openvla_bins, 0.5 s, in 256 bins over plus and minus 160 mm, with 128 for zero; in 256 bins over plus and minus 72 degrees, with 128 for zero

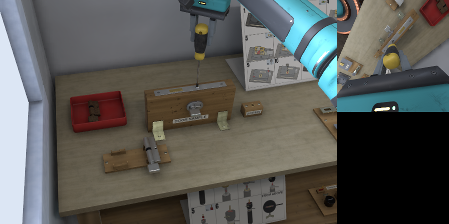R 86 -189 951, -2 73 68, -92 -28 27, 33. Base. Camera 800, 2 -73 -68

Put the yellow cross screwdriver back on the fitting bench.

124 115 123 130 120 120 64 128 128 128
